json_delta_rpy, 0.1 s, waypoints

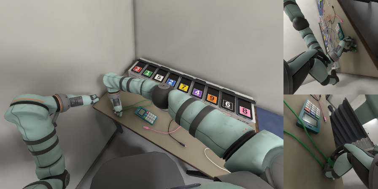R 434 72 762, 4 11 -99, -99 -14 -6, 11, tips 15 23 91, 14 58 92, 5 36 62. L 437 174 934, 71 0 -71, 0 100 0, 14, tips 14 -21 90, 14 -58 91, 5 -36 62. Base. Head -9 46. Camera 150 -11 1329, 57 -10 -82, -15 -99 2

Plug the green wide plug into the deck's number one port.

{"right": {"position": {"x": 0.1, "y": -0.8, "z": 1.9}, "rotation": {"roll": 1.0, "pitch": -3.1, "yaw": -0.5}, "grip": 0.24, "thumb": {"thumb_x": -0.9, "thumb_y": -7.3, "thumb_z": 3.3}, "index": {"index_x": -0.6, "index_y": -0.6, "index_z": 0.0}, "middle": {"middle_x": 0.0, "middle_y": 0.0, "middle_z": 0.1}}, "left": {"position": {"x": 1.1, "y": -0.4, "z": -0.1}, "rotation": {"roll": -0.3, "pitch": 0.2, "yaw": 0.2}, "grip": 0.16, "thumb": {"thumb_x": 0.0, "thumb_y": 0.2, "thumb_z": 0.0}, "index": {"index_x": -0.4, "index_y": 0.1, "index_z": -0.1}}, "base": {"forward": 0.2, "left": 0.3, "turn_left": 0.1}, "head": {"pan": 0.0, "tilt": -0.3}}
